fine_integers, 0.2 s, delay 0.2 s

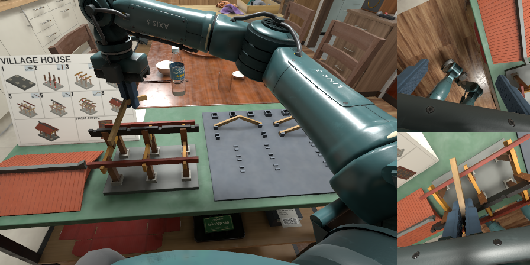R 544 -60 224, 0 -1 -100, -62 -78 1, 7. L 410 312 278, 1 1 -100, 58 -82 0, 110. Base. Head -26 43. Camera 104 -36 498, 66 -32 -68, -44 -90 0
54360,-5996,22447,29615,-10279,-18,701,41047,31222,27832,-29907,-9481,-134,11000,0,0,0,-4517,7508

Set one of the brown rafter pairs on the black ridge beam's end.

55749,1292,20720,30715,-6508,-66,29,41021,31243,27840,-29915,-9485,-129,11000,-2,-4,0,-4510,7508
